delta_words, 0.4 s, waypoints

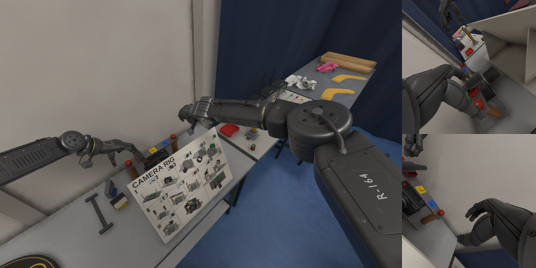R -54 449 533, 4 93 36, -74 -21 63, 40, tips 13 13 105, 20 66 105, 5 66 106, -8 34 56, -18 33 50. L -316 542 412, 11 99 7, -75 13 -65, 76, tips 12 5 105, 20 -84 106, 6 -83 105, -8 -34 56, -18 -33 49. Base. Camera 1553, 0 70 72, 100 0 0

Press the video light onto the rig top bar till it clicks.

R right 1t500500500i501500500m500500500r500500500l500500500 L left 41 down 103 near 106 tipnear 5 ccw 9 tipleft 6 open 1t500500500i500500500m500499500r500500500l500500500 B500500500
